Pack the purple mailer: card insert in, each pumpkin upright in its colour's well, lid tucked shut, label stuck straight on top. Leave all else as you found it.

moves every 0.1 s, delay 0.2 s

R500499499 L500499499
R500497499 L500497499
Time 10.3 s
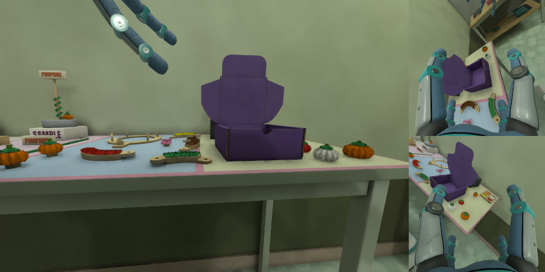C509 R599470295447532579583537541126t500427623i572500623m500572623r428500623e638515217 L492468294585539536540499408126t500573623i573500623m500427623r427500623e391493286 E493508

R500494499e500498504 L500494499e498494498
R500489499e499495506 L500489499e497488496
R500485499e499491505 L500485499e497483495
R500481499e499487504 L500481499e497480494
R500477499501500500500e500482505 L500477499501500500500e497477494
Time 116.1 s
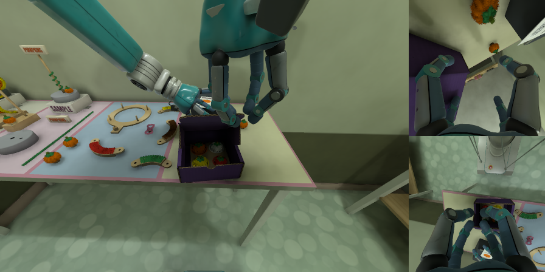C541 R509524296516598491428518567020t500483623i517500623m500517623r484500623e573469301 L505555342583556498489519598103t500558623i558500623m500442623r442500623e435471301 E500540

R485500503485502508500
R488500502488502506500
R491499501491502504500
hold
R498499499499500501500
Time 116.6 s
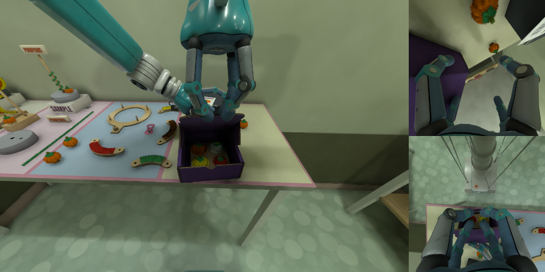C541 R502524297503594467428525565020t500483623i517500623m500517623r484500623e571475301 L505555342583556498489519598103t500558623i558500623m500442623r442500623e435471301 E500540

hold
Lm500499501
hold
hold
hold
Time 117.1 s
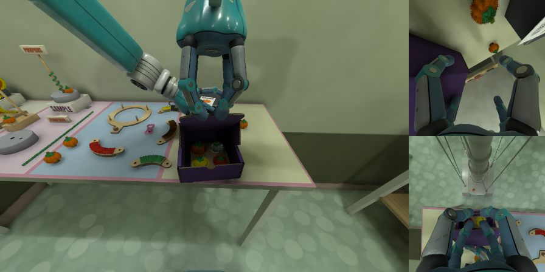C541 R501524297500593463428526564020t500483623i517500623m500517623r484500623e570476301 L505554342583556498489519598103t500558623i558500623m500442623r442500623e435471301 E500540

R502502501498498500500
R504506502495495500500
R503512501495495500500 Lm500500499
R502516499497496500500
R502519497500498499500
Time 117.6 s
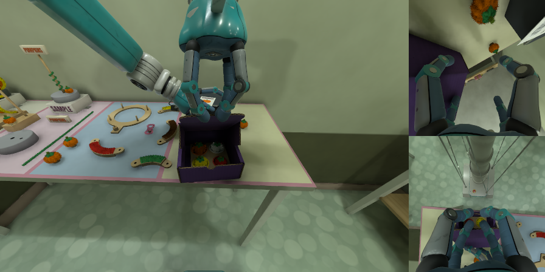C541 R502526297502591459426528561020t500483623i517500623m500517623r484500623e570478301 L504554342583556498489519598103t500558623i558500623m500442624r442500623e435471301 E500540

R501520497502500500500
R500520497503500500500r498500501
R501521497504500500500m500503501r496500502
R501521496504500500500m500505502r495500502
R501520498505501501500m500506502r493500503
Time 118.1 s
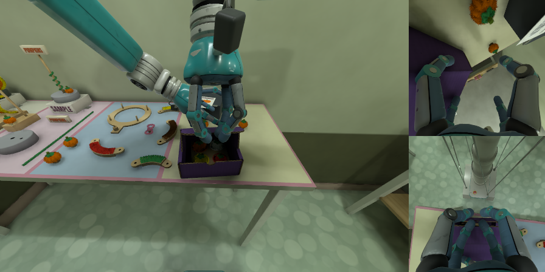C541 R502535296503591459424529558017t500483623i517500623m500513622r487500621e570483300 L504554342583556498490518598102t500558623i558500623m500442623r442500623e435471301 E500540

R500520501506501501500r492500503
R500520505509501501500m500508503r491500503
R499519507512501501500m500509503r490500504 Li501500501
R500517506514500501500r490500504
R500514506516500502500m500508503r491500503
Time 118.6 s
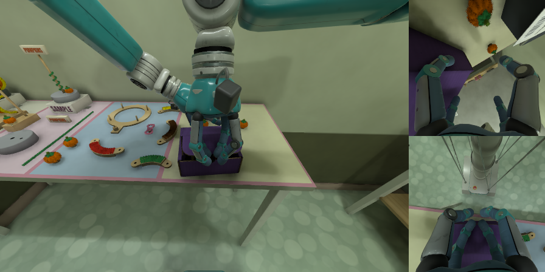C541 R502548295503595470424521561017t500483623i517500623m500514622r487500622e571489298 L504554343583556499490517598103t500558623i558500623m500442623r442500623e435471301 E500540

R500512507517500502500r492500502e502496501 Li501500500
R500510506517501502500
R499508505516501502500r496500501
R499506504513500501500m500502501
R500504503510500501500m500501500r498500500 Li501500499
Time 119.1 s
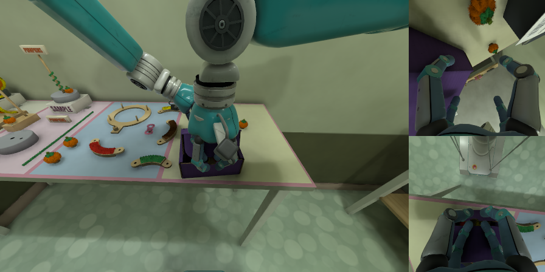C541 R502555299500600496423503564024t500483623i517500623m500520624r480500624e573488298 L504554342583556498490518598103t500558623i558500624m500442623r442500623e435471301 E500540

Rm500499500r499500500
Rr501500500
R500499499500500500500m500498499
Rm500498499r501500500 Li502500500
Rm500498499r501500500
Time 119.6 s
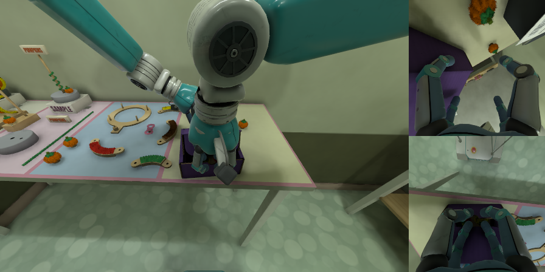C541 R502557301499599510424493564023t500483623i517500623m500520625r480500624e573488298 L504554342583556498490518598103t500558623i558500623m500442623r442500623e435471301 E500540

Rm500498499r501500499
Rr502500499
hold
Rm500499500
R500499500
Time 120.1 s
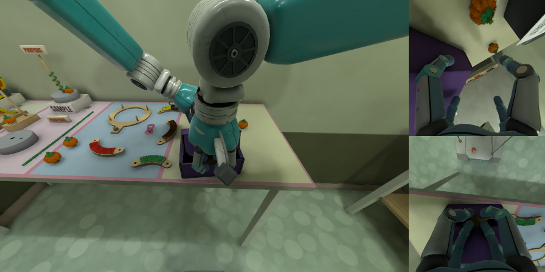C541 R502557300499599510424493564021t500483623i517500623m500517623r483500623e573488298 L504554342583556498490518598103t500558623i558500623m500442623r442500623e435471301 E500540

R500499498t500495500i505500500m500506500r494500500
R501496491501500500500t500486500i514500500m500516500r483500500
R502491483503500500500t500479500i522500500m500528499r472500499
R503483476505500500500t500482500m500529498r471500498
R503474474507500501500i512500500m500523498r476500497
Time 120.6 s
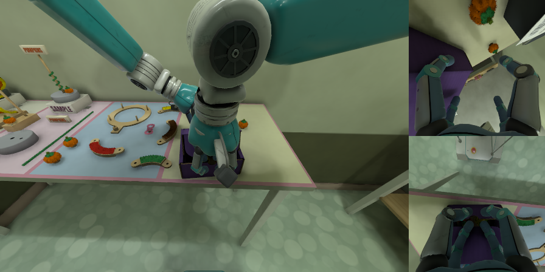C541 R502556298499599512424492564036t500475623i524500623m500524623r476500623e573488298 L504554342583556498490518598103t500558623i558500623m500442623r442500623e435471301 E500540

R501462484510500501500m500511499r484500498
R500457499511500501500m500498501r500500501
R499465515510500500500m500493502r508500502
R499477526508500500500m500492502r511500502
R498487531506500501500m500495501
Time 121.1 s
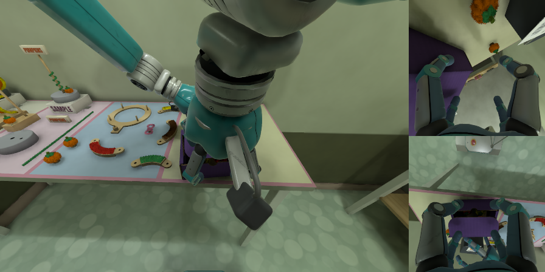C541 R503541291497597526424481562074t500460623i539500623m500547622r449500621e572480300 L505555342583556498490519598103t500558623i559500623m500442623r442500623e435471301 E500540

R498495530505500501500e505490501 Li499500500
R499502525505500500500e501496500
R499508518506500500500
R499515508507499501500
R500520501507499501500
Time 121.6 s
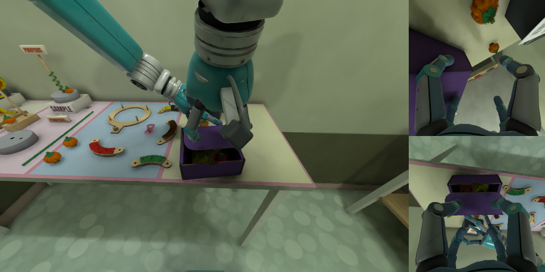C541 R502536308497592538424473559067t500460623i539500623m500540623r460500623e573475301 L505555342583556498489519598103t500558623i559500623m500442623r442500623e435471301 E500540

R500521499508500501500
R500521500509501501500
R500519504509500501500
R499517506507500501500i501500501
R500515505
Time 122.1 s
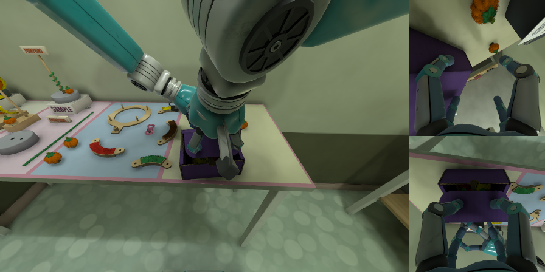C541 R502546310496587550424464555066t500460623i539500623m500540623r460500623e572482300 L505555342583556498489518598103t500558623i558500623m500442623r442500623e435471301 E500540

R500515502499500499500
R500513499493500499500e500502500
R500510497488500499500
R500507498485500498500i498500500
R500505499483500498500i497500499m500498499r502500500
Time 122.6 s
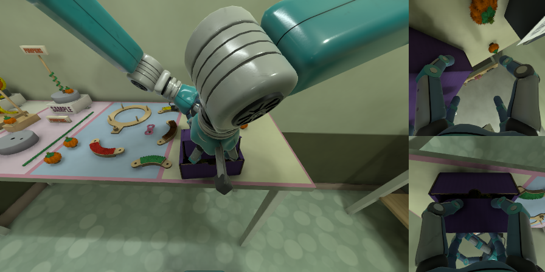C541 R502555311495586551424464554068t500459623i542500624m500540623r459500623e571486299 L504555342583556498490518598103t500558623i558500623m500442623r442500623e435471301 E500540

R500504499482500498500t500506499i492500498m500492499r508500499
R500504499482500498500t500507499i490500498m500489498r510500499
R500505499482500499500t500508498i490500498m500489498r511500498
R500506499483500499500t500505499i493500499m500492499r508500499
R500507499486500499500t500503500i496500500m500498501r505500500 Li501500500
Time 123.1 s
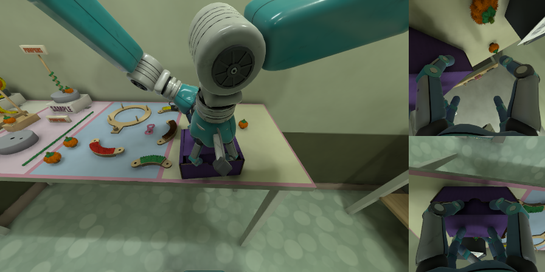C541 R502558310499598520423486563059t500463623i536500622m500536622r463500622e572486299 L505555342583556498490518598103t500558623i558500623m500442623r442500623e435471301 E500540

R499505499490500499500m500500501
Ri500500501r501500501
Rt500496501i504500501m500506501r496500501
R500502498t500495501i505500501
Rm500506501r495500501
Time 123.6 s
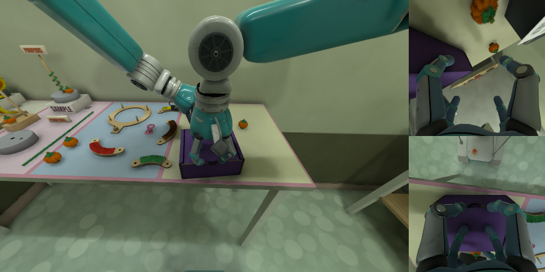C541 R502560310500600502423499564051t500467622i532500622m500531622r467500622e570488298 L505555342583556498490518598103t500558623i558500623m500442623r442500623e435471301 E500540

hold
Ri505500501
Rt500499500i504500501r498500500
Rt500498500i508500502m500505501r494500501
Rt500505500i498500502m500496501r503500501 L499498500t500495500i495500500m500506500r505500500
Rt500512500i491500501m500489500r511500500 L495495501500498500500t500488500i488500500m500513500r512500500
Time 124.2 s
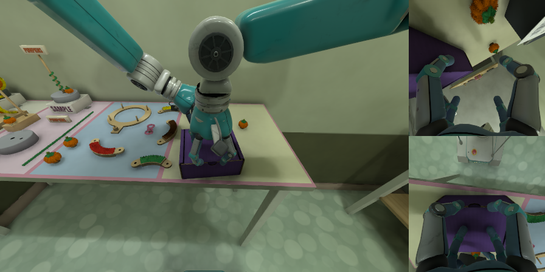C541 R502560310500600502423498564060t500462623i533500622m500536623r464500623e571488298 L505555342583556498490518598103t500558623i558500623m500442623r442500623e435471301 E500540

R501501498i490500501m500488500r511500500 L489490503500496500500i488500500r512500500
R501496499t500509500i489500501m500487500r512500500 L482480504t500492500i488500500m500512500r512500500
R502488500t500498499i489500500m500488500r512500500 L478471504501500501500t500496500i488500500m500512500r512500500
R501474499500500500500i489500500m500492500r511500500 L478467503506505504500t500497500i488500500m500512500r512500500
R501465498499502500500t500514495i485500493m500484492r515500493 L482470501511509508500t500495500i488500500m500512500r512500500
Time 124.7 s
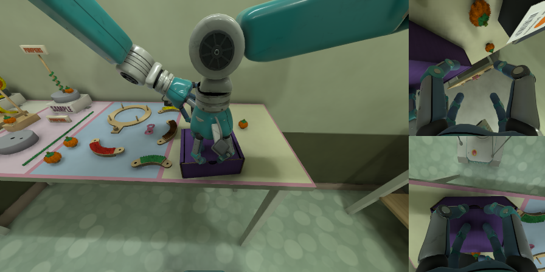C541 R502559310500600502423499564037t500473623i524500623m500524624r475500623e571488298 L499549344583556501486518597077t500546623i545500623m500456623r455500623e430466301 E500540

R506468502498509502500t500505500i497500500m500496500r503500500 L491483501515510512500t500491500i488500500m500512500r512500500
R511477507496517504500t500510501i499500501m500499501r501500501 L498496502518509514500t500488500i495500500m500505500r505500500
R514488511494522505500t500504501i501500501m500501501r499500501e520498498 L502502503520509515500t500488500i495500500m500505500r505500500
R514494511494524505500t500512495i482500490m500482490r518500490e520500497 L502502503521509516500t500499499i497500499r503500499
R514496511494525505500t500503501i500500501m500501501r500500501 L501501503521509515500t500492497i484500495m500516495r516500495
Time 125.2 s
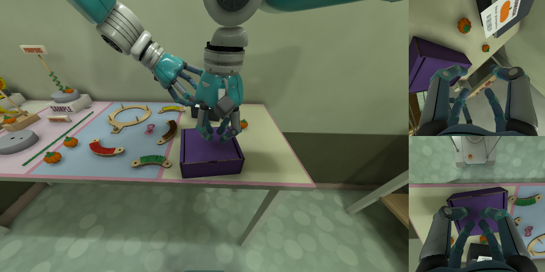C541 R505546311496600498436499577022t500479623i515500623m500514623r485500623e576481299 L492540345571570505500492600051t500535623i531500623m500470623r470500623e430450300 E500540

R514497511494524505500t500501500i499500500m500499500r501500500 L501501502520508515500t500495500i497500500m500502500r502500500
R515498512494524505500t500509496i489500494m500488493r511500494 L501502502520508515500t500490498i489500496m500511496r510500496
R515497512494525505500t500501501i505500502m500504502r496500502 L501502502520509515500t500482494i479500490m500521490r521500490
R514497511494525506500t500504499i496500498m500496498r504500498 L502501502520509515500t500499500i499500500m500501500r501500500
R515497511494524506500t500496504i508500504m500507504r492500504 L501502503520509515500t500506503i511500504m500489504r489500504
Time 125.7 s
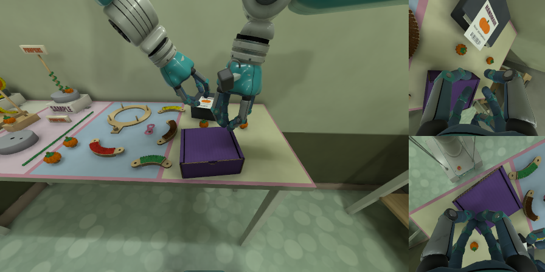C541 R513544319482598491481506598005t500490620i507500619m500508620r493500619e589484296 L492542348549583527526456586023t500521620i516500619m500485619r484500619e438442297 E500540

R515497511494524505500t500497502 L501502503520508515500
R515498511494524505500 L501503503521508515500e501507502
R514498511494524505500 L501503502520509515500m500495501e496512504
R514497511494524505500m500501500 L499503503520509515500e495516505
R514497511494525505500 L500502503521509515500e496518505
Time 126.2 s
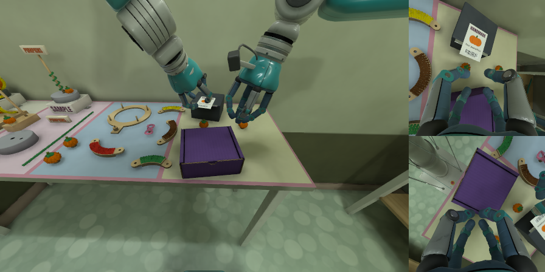C541 R520544324470595491521516596015t500486623i514500623m500514624r486500623e597486293 L493544350533580549551441562038t500527623i526500623m500475623r474500623e440443297 E500540

R514497510494523505500 L500503504520508515500e497521505
R512498508495518505500 L501507506520508515500e499527505
R508498505497513503500 L502512509518508513500e500533505
R504498502498507501500 L503516511512505508500
L502516511
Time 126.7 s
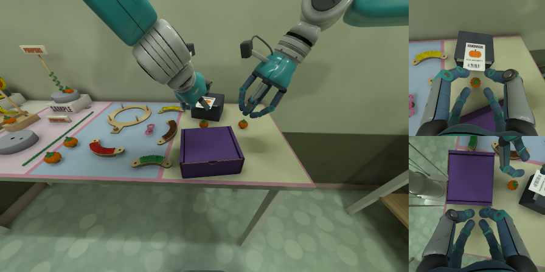C541 R527543330458591496555529578016t500485623i515500623m500514623r485500623e605488288 L493548354522566572576442529040t500527623i527500623m500473623r473500623e439453300 E500540

L501510506502500501500
hold
L500499499500500500500
hold
hold
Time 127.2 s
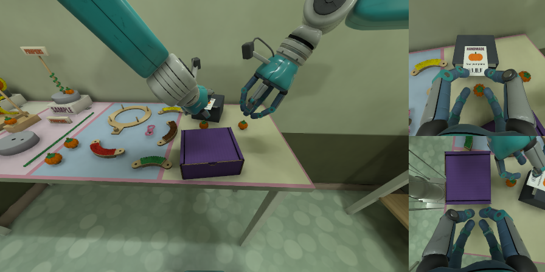C541 R528544331458591496558530576016t500485623i515500623m500514623r485500623e606488288 L494554357521561576580444523040t500527623i527500623m500473623r473500623e440464300 E500540

hold
L500499500
L500502502
L501507504
L501510508
L502510511500499500500
L503506513
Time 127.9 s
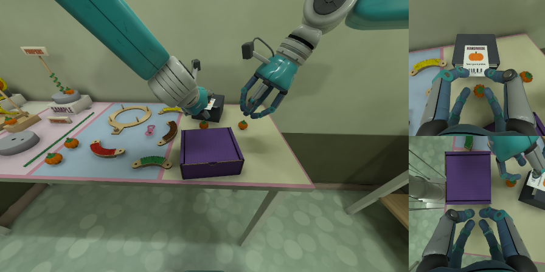C541 R528544331458591496558530576016t500485623i515500623m500514623r485500623e606488288 L494557359521562576580444523040t500527623i527500623m500473623r473500623e441468300 E500540

L503501513
L503499510
L502498506
L500498503
hold
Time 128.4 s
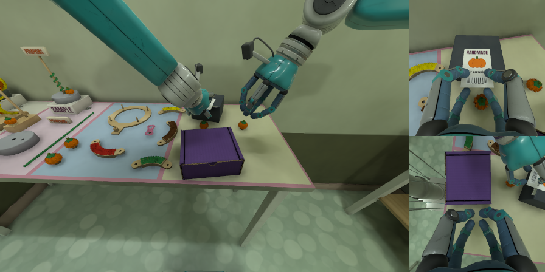C541 R528544331458591496558530576016t500485623i515500623m500514623r485500623e606488288 L495559366521562576580444523040t500527623i527500623m500473623r473500623e443472299 E500540

L500499499
hold
Lt500495499i497500500m500504500r503500500
Lt500494499i496500500r504500500
Lt500495500m500504500
Lt500496500i496500500m500505500r504500500
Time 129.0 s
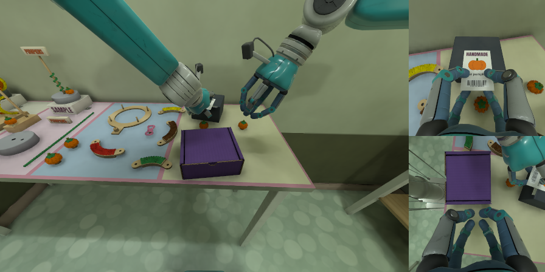C541 R528544331458591496558530576016t500485623i515500623m500514623r485500623e606488288 L495559366521562576580444524034t500523623i525500623m500476623r475500623e443472299 E500540

Lt500496500i496500500r504500500
Lt500496500i496500500m500505500r504500500
Lt500496500i496500500m500505500r504500500
Lt500496500i496500500m500505500r504500500
Lt500496500i496500500m500505500r504500500
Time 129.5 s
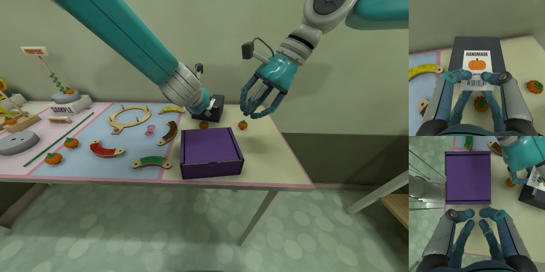C541 R528544331458591496558530576016t500485623i515500623m500514623r485500623e606488288 L495559366521562576580444524024t500518623i520500623m500481623r480500623e443472299 E500540

Lt500496500i496500500m500505500r504500500
Lt500496500i496500500m500505500r504500500
Lt500496500i496500500m500505500r504500500
Lt500496500i495500500m500505500r504500500
Lt500496500i495500500m500505500r505500500
